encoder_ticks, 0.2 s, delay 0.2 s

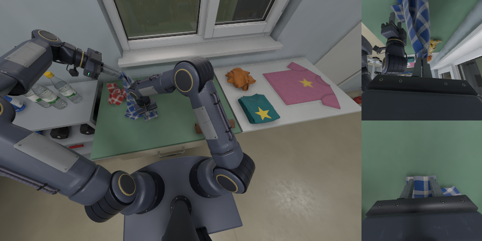R joints -35 61 3 77 -24 57 35, 463 105 798, 0 -2 -100, -31 95 -2, 41. L joints 19 29 18 69 17 78 -103, 555 197 1048, 12 -71 -69, 99 -1 17, 2. Torso joints 435. Base. Head -10 60. Camera 39 -10 1432, 49 -9 -87, -18 -98 0
1644,2746,2081,2929,1779,2694,2445,41,2269,2383,2254,2828,2246,2939,881,2,435,0,0,2048,1932,2733

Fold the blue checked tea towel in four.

1644,2779,2077,2913,1776,2674,2449,41,2269,2382,2254,2829,2246,2938,881,0,435,0,0,2048,1932,2733
